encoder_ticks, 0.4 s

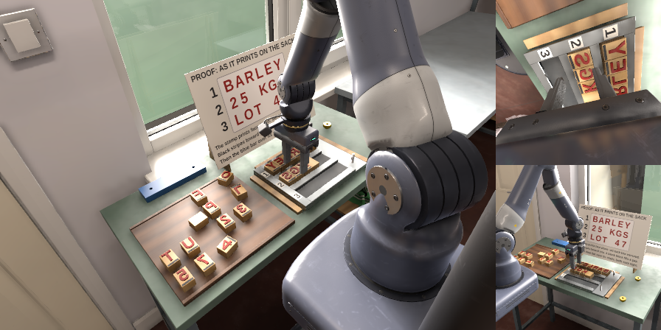R joints 20 44 107 -1 29 -109, 408 -127 76, 0 -1 -100, 100 0 0, 49. Torso joints 507. Base. Camera -56 364 621, 63 -46 -63, -64 -77 -8
2274,2543,3265,2041,2381,803,49,507,0,0,2048

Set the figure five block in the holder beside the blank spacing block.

2078,2506,3348,2051,2336,996,49,507,0,0,2048
